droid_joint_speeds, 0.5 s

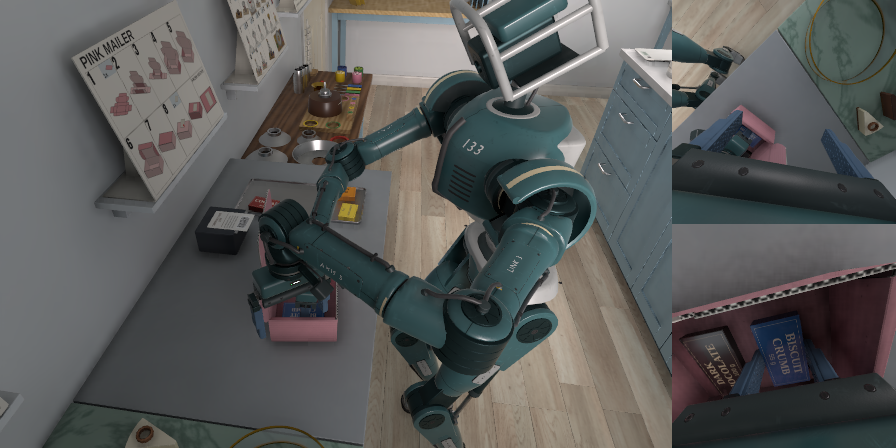R joints 65 0 -87 72 59 -84 79, 459 68 19, 11 -1 -99, 11 99 0, 53. L joints 93 52 -86 96 93 -97 -22, 482 266 235, -1 1 -100, 92 39 0, 110. Torso joints 418. Base. Camera 466 808 869, -9 -78 -62, -99 11 0

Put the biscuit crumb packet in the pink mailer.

[0.00, 0.01, 0.00, 0.01, 0.00, 0.00, 0.00, 0.40, 0.00, 0.00, 0.00, 0.01, 0.00, 0.00, 0.00, 0.00, 0.000, 0.000, 0.000, 0.000]
